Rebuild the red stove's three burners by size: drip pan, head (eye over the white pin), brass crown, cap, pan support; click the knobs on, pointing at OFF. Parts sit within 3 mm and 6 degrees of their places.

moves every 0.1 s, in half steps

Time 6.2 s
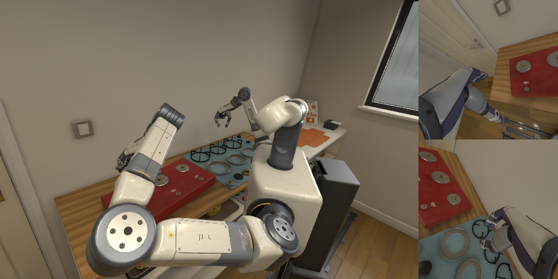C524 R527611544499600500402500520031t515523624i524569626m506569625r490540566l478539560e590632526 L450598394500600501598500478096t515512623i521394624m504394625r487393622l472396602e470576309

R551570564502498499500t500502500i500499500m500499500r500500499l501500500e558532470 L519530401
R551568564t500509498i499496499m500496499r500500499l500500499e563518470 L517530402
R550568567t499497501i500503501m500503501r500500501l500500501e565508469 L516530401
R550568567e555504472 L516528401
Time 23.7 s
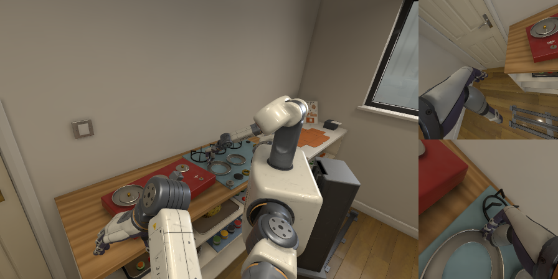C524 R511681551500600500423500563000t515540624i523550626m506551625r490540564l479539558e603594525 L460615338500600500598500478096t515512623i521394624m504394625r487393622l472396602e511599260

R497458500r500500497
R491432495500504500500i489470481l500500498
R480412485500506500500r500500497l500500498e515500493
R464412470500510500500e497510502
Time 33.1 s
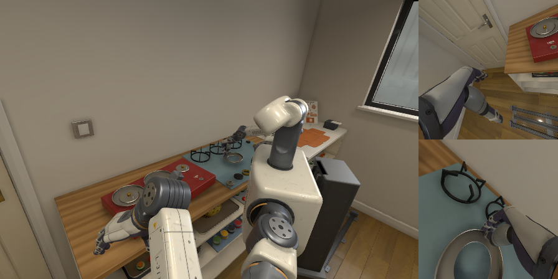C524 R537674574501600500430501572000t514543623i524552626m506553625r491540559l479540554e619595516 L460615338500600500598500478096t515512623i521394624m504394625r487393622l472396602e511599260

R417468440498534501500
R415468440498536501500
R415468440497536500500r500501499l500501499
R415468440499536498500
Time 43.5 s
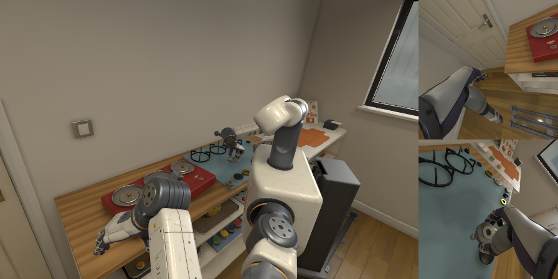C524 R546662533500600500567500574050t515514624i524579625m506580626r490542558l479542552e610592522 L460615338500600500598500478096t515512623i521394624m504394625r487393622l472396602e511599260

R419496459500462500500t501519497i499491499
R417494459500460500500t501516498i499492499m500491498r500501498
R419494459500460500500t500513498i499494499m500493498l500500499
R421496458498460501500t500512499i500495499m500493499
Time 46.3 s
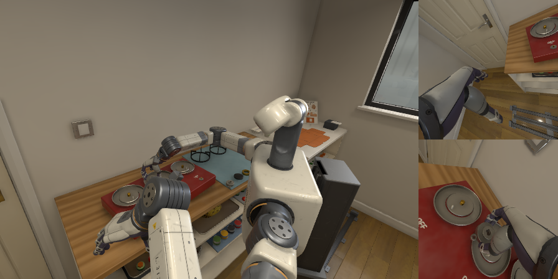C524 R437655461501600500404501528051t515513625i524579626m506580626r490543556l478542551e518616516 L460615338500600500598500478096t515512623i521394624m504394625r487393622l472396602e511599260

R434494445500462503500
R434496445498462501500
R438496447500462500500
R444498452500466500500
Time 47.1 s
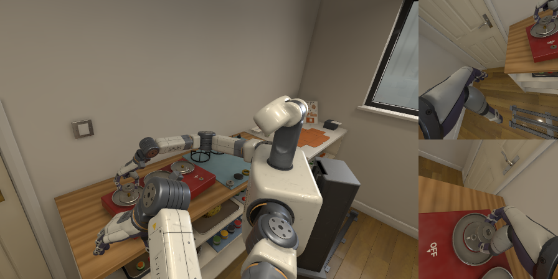C524 R415656444500600500401500486051t515513625i524579626m506580626r490543556l478542551e503617501 L460615338500600500598500478096t515512623i521394624m504394625r487393622l472396602e511599260

R499518498501498502500
R502518499
R500514500
hold
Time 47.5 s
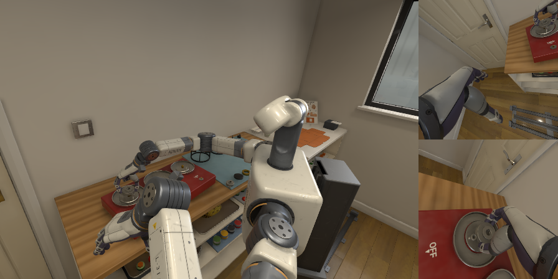C524 R415659443500600501401500485051t515513625i524579626m506580626r490543556l478542551e503619500 L460615338500600500598500478096t515512623i521394624m504394625r487393622l472396602e511599260

hold
hold
R500502500
R499506498499502498500
R499510498
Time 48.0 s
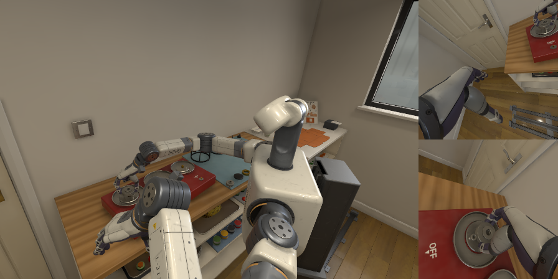C524 R415660443500600500401500486051t515513625i524579626m506580626r490543556l478542551e503620500 L460615338500600500598500478096t515512623i521394624m504394625r487393622l472396602e511599260

R499514498
R500514500
R501512502
R501506502
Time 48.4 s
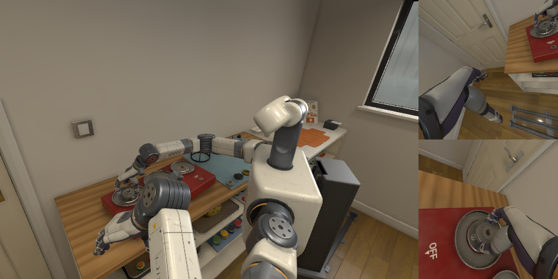C524 R415663443501600500401501486051t515513625i524579626m506580626r490543556l478542551e503621500 L460615338500600500598500478096t515512623i521394624m504394625r487393622l472396602e511599260

R500502500
hold
hold
R500504500
R500510500
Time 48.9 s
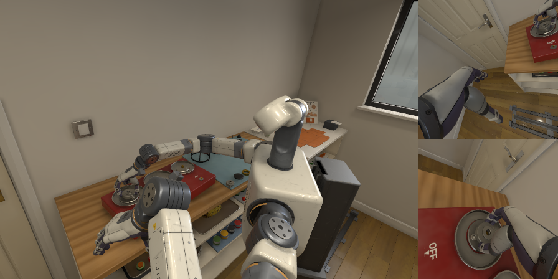C524 R415664443500600500401500486051t515513625i524579626m506580626r490543556l478542551e503621500 L460615338500600500598500478096t515512623i521394624m504394625r487393622l472396602e511599260

R500512500
R500508500
R500504500
hold
R500504500
hold
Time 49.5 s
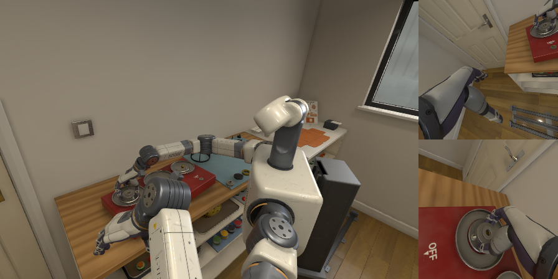C524 R415665443500600500401500486051t515513625i524578626m506580626r490543556l478542551e504622500 L460615338500600500598500478096t515512623i521394624m504394625r487393622l472396602e511599260

Rt501508499i499497499m500496499
Rt500503500i500499500m500499500
R500502500t500499500i500501500m500501500
Rt500497500i500503500m500504500
R500498500t500495500i500505500m500506500
R501480502t500484500i500517500m500518500r500498504l500499504
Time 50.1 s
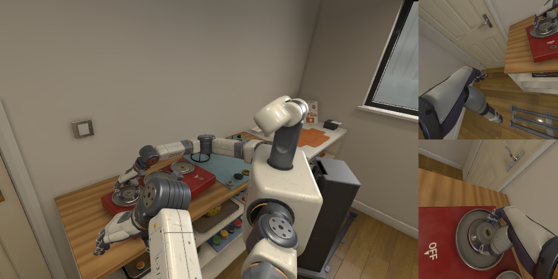C524 R415665443500600500401500486060t515509625i524583625m506584625r490543556l478542551e503622500 L460615338500600500598500478096t515512623i521394624m504394625r487393622l472396602e511599260

R505458506500502500500t500483500i500519500m500522500l500499503e499472508
R521434517500506500500m500514500r500498507l501498506
R540426532500510500500m500504499r500500504l500499503
R561444551500516500500t500499500i500501500r500500504l500500503
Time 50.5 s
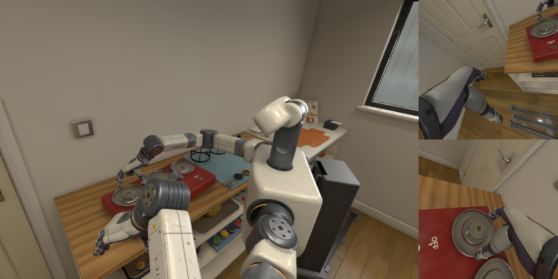C524 R421651448500600500400500492092t515493624i524600625m506601625r490541562l478539557e506616504 L460615338500600500598500478096t515512623i521394624m504394625r487393622l472396602e511599260

R578470566500520500500m500499500l500500502
R584494571500522500500r500500502
R584506571500524500500t500501500r500500502
R586512570500524497500l501500501e579496555
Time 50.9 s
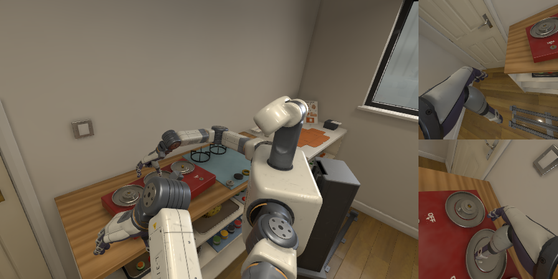C524 R439650463499600500400499509091t515494625i524600626m506600625r490541565l478539558e520615517 L460615338500600500598500478096t515512623i521394624m504394625r487393622l472396602e511599260

R587512571500524497500r500499501e585492553
R586512570500522500500r500499501e592492549
R586512570500522500500l500500501
R586510570500524497500
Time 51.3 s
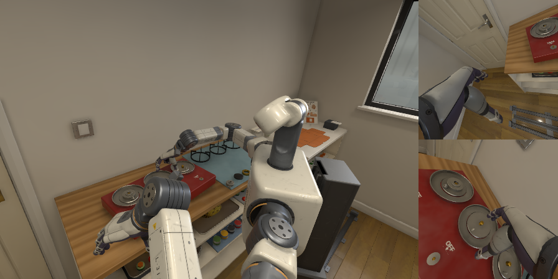C524 R457653478499600500403499525091t515494625i524600626m506600625r490540566l479539559e540614528 L460615338500600500598500478096t515512623i521394624m504394625r487393622l472396602e511599260

R586510570500524497500
R584510571500522500500
R584510571500522500500
R587510571499524498500
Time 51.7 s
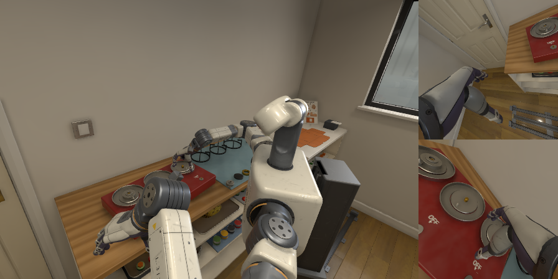C524 R476655493499600500409499541091t515494625i524600626m506600625r490540566l479539560e563611533 L460615338500600500598500478096t515512623i521394624m504394625r487393622l472396602e511599260

R586510570499524498500
R586510570502522499500
R585510568502522499500
R585510568500524500500
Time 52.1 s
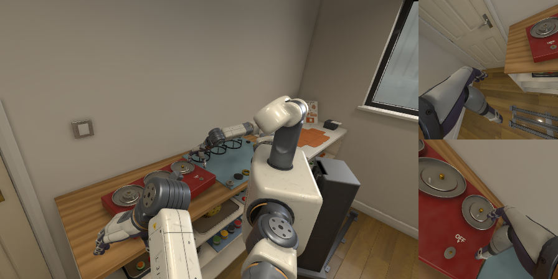C524 R494657507500600500417500556091t515494625i524600626m506600625r490540566l479539560e587603531 L460615338500600500598500478096t515512623i521394624m504394625r487393622l472396602e511599260

R584510571500524500500e606462467
R584510571500522500500e600466459
R584510571499522498500
R586510570499524498500
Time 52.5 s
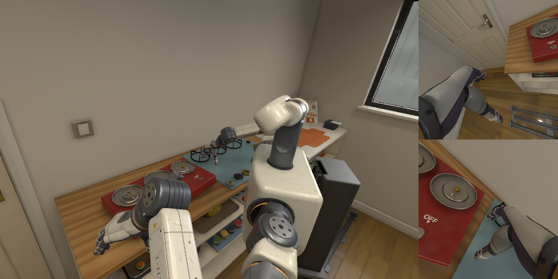C524 R512659522500600499428500570091t515494625i524600626m506600625r490540566l479539560e609595523 L460615338500600500598500478096t515512623i521394624m504394625r487393622l472396602e511599260

R587510571502524499500
R584510571502522499500
R586510570500524500500
R587510571500524500500e553482448
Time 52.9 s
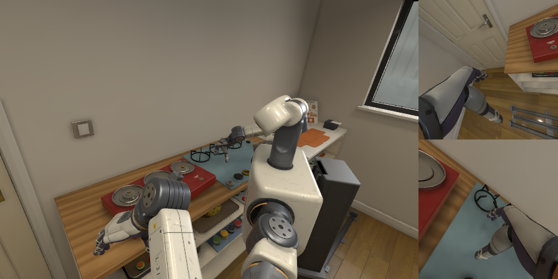C524 R531661537500600500442500581091t515494625i524600626m506600625r490540566l479539560e624588511 L460615338500600500598500478096t515512623i521394624m504394625r487393622l472396602e511599260

R586510570500524500500e548488452
R584510571500524500500
R584510571500524500500
R584510571502522499500
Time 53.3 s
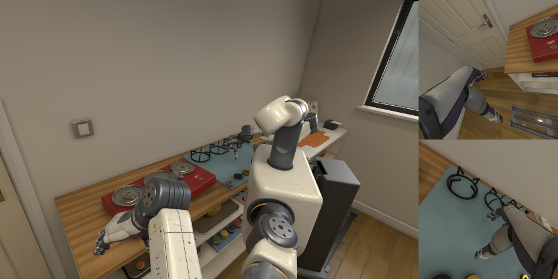C524 R549663552499600500456500590091t515494625i524600626m506600625r490540566l479539560e632585502 L460615338500600500598500478096t515512623i521394624m504394625r487393622l472396602e511599260

R586510570502522499500
R585510568500522500500
R587510571500524500500e513502484
R585510573500524500500
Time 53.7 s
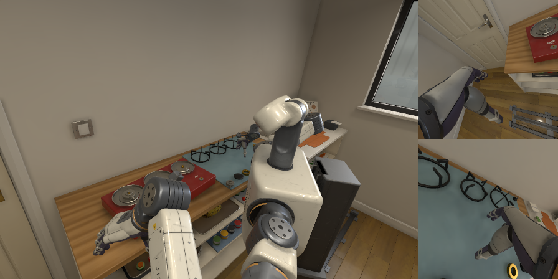C524 R567665567500600500472500596091t515494625i524600626m506600625r490540566l479539560e635584497 L460615338500600500598500478096t515512623i521394624m504394625r487393622l472396602e511599260

R584510571500524500500
R586510570502524499500
R585510568502524499500
R585510568502522499500
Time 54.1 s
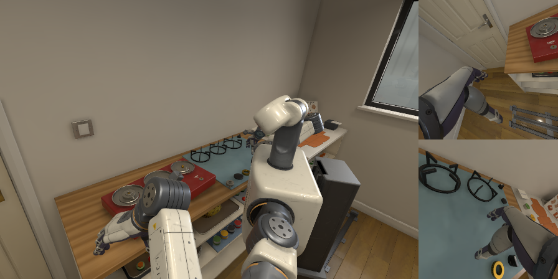C524 R586668582500600500489500599091t515494625i524600626m506600625r490540566l479539560e635584498 L460615338500600500598500478096t515512623i521394624m504394625r487393622l472396602e511599260

R584508571500522500500e493514513
R584510571500524500500e491520517
R585510573502524499500e487524523
R587510571502524499500
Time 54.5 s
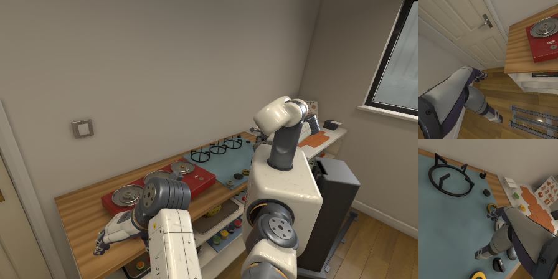C524 R604670597500600500506500600091t515494625i524600626m506600625r490540566l479539560e633587502 L460615338500600500598500478096t515512623i521394624m504394625r487393622l472396602e511599260

R586510570502524499500
R582512568502522499500
R575514563500520500500
R556520548500516500500
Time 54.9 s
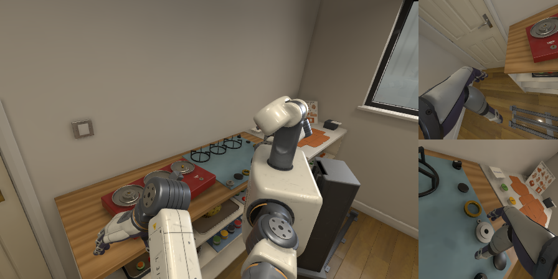C524 R621673610499600499522501598091t515494625i524600626m506600625r490540566l479539560e628595508 L460615338500600500598500478096t515512623i521394624m504394625r487393622l472396602e511599260

R536522530502510499500
R517514515
R507504505502502499500
hold
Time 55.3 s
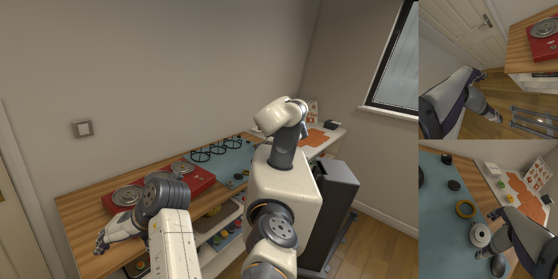C524 R624675613499600500525500597091t515494625i524600626m506600625r490540566l479539560e626600511 L460615338500600500598500478096t515512623i521394624m504394625r487393622l472396602e511599260

hold
R499518498t500505500i500494500m500494500
R499534498t500511500i500488500m500488500
R498536501t500511500m500488500
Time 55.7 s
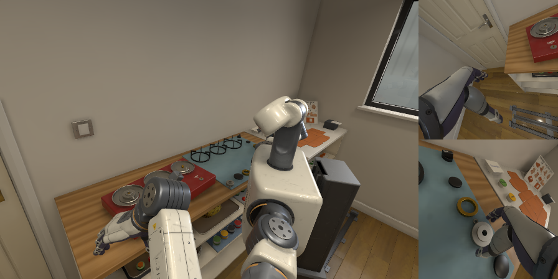C524 R624679613500600500525500597075t515501625i524591626m506592625r490540566l479539560e625601512 L460615338500600500598500478096t515512623i521394624m504394625r487393622l472396602e511599260

R498526501t500510500i500490500m500489500
R500514500499500498500t500503500i500496500m500495500
Rt500503500i500496500m500496500
Rt500506500i499498500m500497499
